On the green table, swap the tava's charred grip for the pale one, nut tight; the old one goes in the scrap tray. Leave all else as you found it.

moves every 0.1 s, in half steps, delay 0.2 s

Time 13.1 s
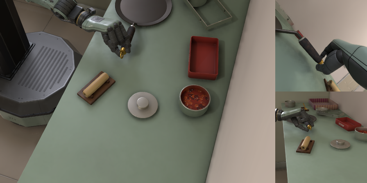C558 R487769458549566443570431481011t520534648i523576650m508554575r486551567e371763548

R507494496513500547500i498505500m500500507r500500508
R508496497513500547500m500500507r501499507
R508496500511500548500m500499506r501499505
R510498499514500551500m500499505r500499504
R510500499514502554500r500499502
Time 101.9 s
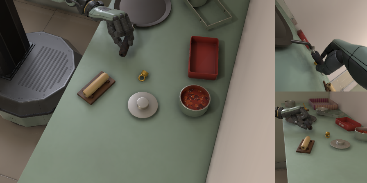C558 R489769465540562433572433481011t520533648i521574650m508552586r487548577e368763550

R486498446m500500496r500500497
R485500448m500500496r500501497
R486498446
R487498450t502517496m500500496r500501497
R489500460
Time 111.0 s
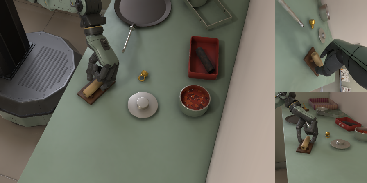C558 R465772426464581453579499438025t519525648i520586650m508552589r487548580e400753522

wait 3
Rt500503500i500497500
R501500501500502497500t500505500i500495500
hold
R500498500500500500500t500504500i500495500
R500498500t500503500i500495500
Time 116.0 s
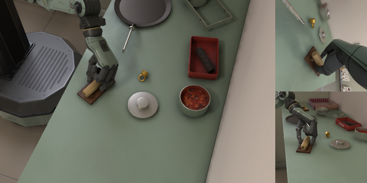C558 R465773425464581453578498438021t519528649i520584650m508553590r487548580e399754522

Rt500504500i501493500
Rt500504499i501494498
Rt501511497i502488496m500500497r500500497
Rt502519495i503482494m500499496r500500496
R500492500t502520494i503482494
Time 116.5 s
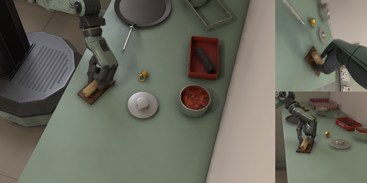C558 R465773426464581453578498438013t519532649i521576650m508553590r487548580e399754522

R501480501t502520494i503481494m500500496r500500497
R504464504501496501500m500500496r500500497
R510452510501492504500m500500496r500500497
R520454520503484508500m500500496r500501497
R532466530506478511500m500500496r500501497
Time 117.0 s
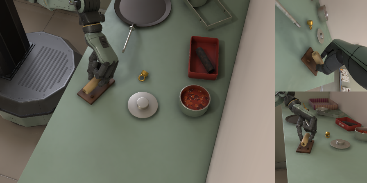C558 R466768426465581453579499439011t520534648i521575650m508552583r487548574e400753521

R541480535507474513500
R545490537507472513500m500501497r500501497
R544496538506472511500
R542498540506472511500
R535510533504478510500m500501499r500502499
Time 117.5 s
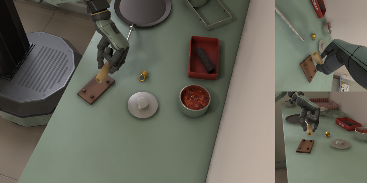C558 R476761435467579449591511459011t520534648i521575650m509553577r487550569e406750520

R523526520504484507500
R511536509504490504500
R503530503
R500518500500498500500
R500506500
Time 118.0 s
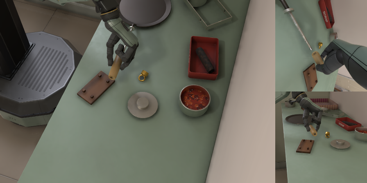C558 R483767440470579447595519475012t520534648i521575650m509554576r487552568e408749521

hold
hold
R503500508500504500500
R504500518500506500500
R507500524500506500500
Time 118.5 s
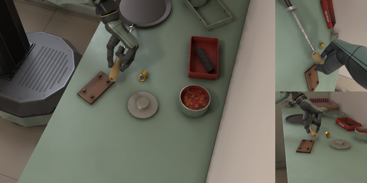C558 R483768441470579446595519475012t520534648i521575650m509554576r487552568e408750521

R507498524
R506498523
R504500518
R503502511
R501500504
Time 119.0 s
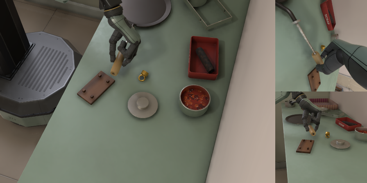C558 R484768447468579447594519472012t520534648i521575650m509554576r487552568e408750524

hold
hold
R503500511
R506500525
R510500541
R514498551
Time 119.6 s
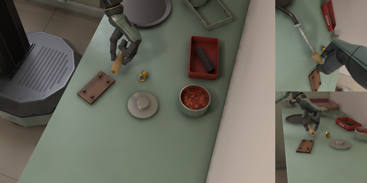C558 R485768448468579448594519472012t520534648i521575650m509554576r487552568e408751525

R515500555
R514500557
R513500555
R513500550
R508500537
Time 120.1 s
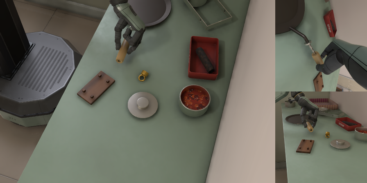C558 R488768460469579447594519472012t519534648i521576650m509554576r487552568e408752531

R506500525
R504500518
R504500516t504519495
R503500508
hold
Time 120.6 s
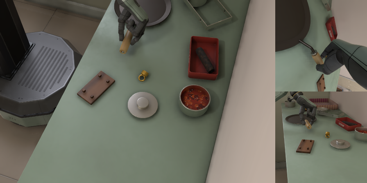C558 R491768471468579447594519472012t519534648i521576650m509554576r487552568e409753534

hold
Rt502510498i501490498
Rt499500500i500501500
Rt500499500
R500498500
R500488500t501500500i500500499
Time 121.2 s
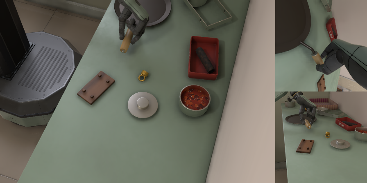C558 R492768472468579447594519472013t519533649i521576650m509554576r487552568e409753535

R500472500501502499500t501499500i500501500
R501454499503502497500t500495500i499505500m500500501r500500501
R500442494504502496500i499507500m500499506r500498505
R503442480509504492500m500498509r500499506
R509450463514508486500m499498509r500499506
